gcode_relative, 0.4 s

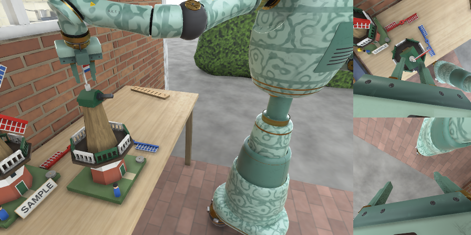R 134 -320 959, -1 0 -100, 0 100 0, 110. L 126 809 1189, 36 1 -93, 5 -100 0, 36. Base. Camera -547 821 1402, 77 -38 -51, -45 -89 -1

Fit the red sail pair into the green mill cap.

T2 G91 G1 X-24.3 Y-8.1 Z55.3 A2.6 B1.6 C-8.2 S36.0
